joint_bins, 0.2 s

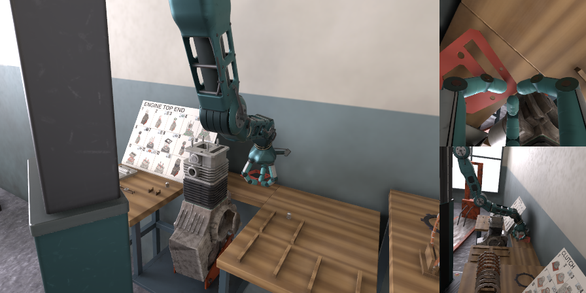R joints -27 17 62 10 -41 164, 483 218 44, 0 0 -100, -79 -61 0, 18, tips 0 -19 136, 14 8 135, -15 9 136. Torso joints 796. Base. Camera -151 -449 485, 53 79 -32, 84 -55 4

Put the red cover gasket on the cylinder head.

129 124 147 125 113 132 6 128 128 128 128 128 128 128 128 128 128 128 128 128
